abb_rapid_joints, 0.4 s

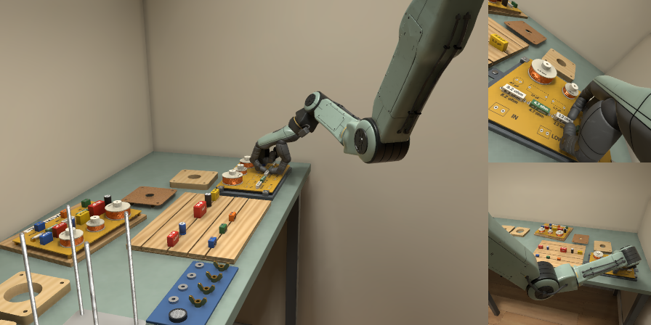R joints 51 23 75 35 -73 -56, 565 -392 22, 11 1 -99, 99 3 11, 0, tips 22 43 128, 24 68 130, 8 53 78, -13 50 69. Torso joints 669. Camera 57 906 503, 39 -87 -30, -91 -41 -1
MoveAbsJ [51.0,23.3,74.9,35.4,-72.7,-55.9], vmax, fine, tool0;
g_MoveTo 0.0;
Set_thumb [22.3,43.4,128.1];
Set_index [24.4,68.3,130.5];
Set_middle [8.4,53.0,77.7];
Set_ring [-13.5,50.3,69.4];
Set_torso [669.5];

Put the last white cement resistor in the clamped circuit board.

MoveAbsJ [51.0,23.2,74.7,35.4,-72.4,-56.0], vmax, fine, tool0;
Set_thumb [23.2,46.2,127.0];
Set_index [25.4,65.7,129.2];
Set_middle [8.4,53.0,77.6];
Set_ring [-13.5,50.4,69.3];
